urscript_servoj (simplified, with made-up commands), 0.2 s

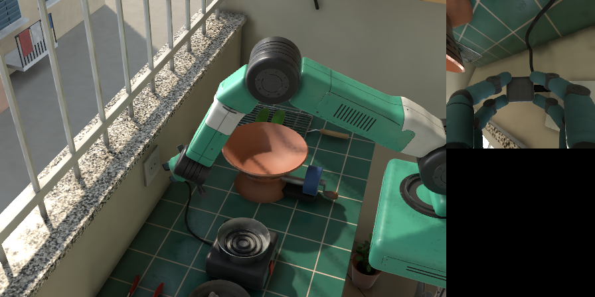R joints -11 60 95 -88 47 37, 664 -68 162, 39 -67 -63, 69 67 -28, 23, tips 19 -19 145, 18 20 145, -18 24 146, -18 -25 146. Torso joints 931. Camera 216 909 1073, 26 -74 -62, -94 -34 2
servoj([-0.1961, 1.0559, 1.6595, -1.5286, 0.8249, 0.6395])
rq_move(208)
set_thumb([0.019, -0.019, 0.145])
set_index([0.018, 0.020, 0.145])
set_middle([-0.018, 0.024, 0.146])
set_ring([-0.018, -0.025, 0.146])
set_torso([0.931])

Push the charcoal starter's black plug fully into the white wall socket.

servoj([-0.2519, 1.1276, 1.7003, -1.7285, 1.0120, 0.5744])
rq_move(238)
set_thumb([0.018, 0.015, 0.124])
set_index([0.018, -0.029, 0.109])
set_middle([-0.018, -0.027, 0.111])
set_ring([-0.018, 0.027, 0.111])
